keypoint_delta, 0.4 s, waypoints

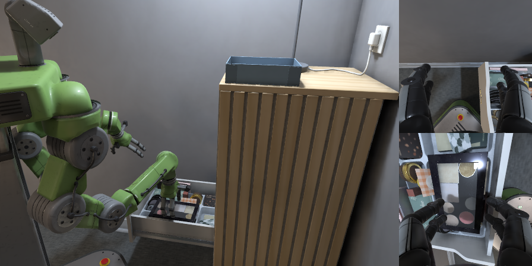R -116 771 971, 3 98 18, -19 18 -97, 78, tips 18 -47 147, 18 47 147, -18 47 147, -18 -47 146. L -348 620 1205, 11 84 54, 98 1 -22, 126, tips 18 74 147, 18 -74 147, -18 -74 147, -18 74 147. Camera 894, 0 40 92, 100 -1 0

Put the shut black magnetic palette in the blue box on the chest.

R500496550493520464491486452t500500500i500500499m500500500r500500500 L500500501
